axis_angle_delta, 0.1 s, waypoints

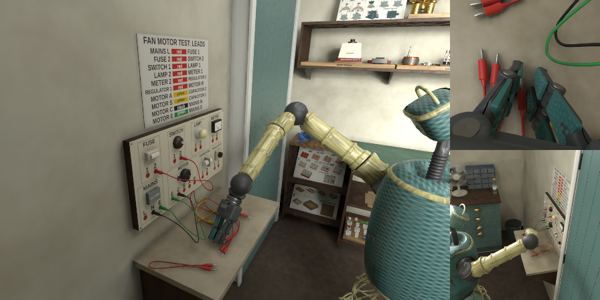R 782 60 809, 34 43 -84, 80 -60 1, 19. Base. Camera 617 921 1500, 15 -93 -34, -99 -17 2

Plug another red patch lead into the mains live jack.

position: 0.0 -0.1 0.0; rotation: 0.04 0.08 -1.00 0.8; gripper: 0.0
base: 0.0 0.0 0.0
